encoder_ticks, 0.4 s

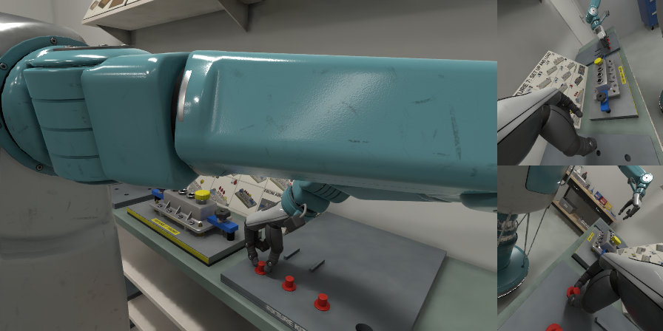R joints 107 77 -122 125 105 -40 -45, 357 -242 36, -1 0 -100, 20 98 0, 5, tips 15 32 124, 16 60 125, 6 44 74. L joints 121 65 -113 99 123 -57 -42, 492 273 174, 0 -1 -100, -40 92 0, 30, tips 15 -16 124, 15 -78 125, 7 -44 74. Torso joints 293. Base. Camera -76 -456 355, 84 49 -25, 51 -86 4
3260,2920,665,3471,3243,1596,1541,5,15,32,124,16,60,125,6,44,74,3423,2782,761,3180,3450,1404,1570,30,15,-16,124,15,-78,125,7,-44,74,293,0,0,2048

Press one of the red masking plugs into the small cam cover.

3260,2921,664,3470,3243,1596,1539,0,16,44,120,18,44,121,6,44,71,3423,2782,761,3180,3450,1404,1571,29,16,-16,124,15,-77,125,7,-44,74,293,0,0,2048
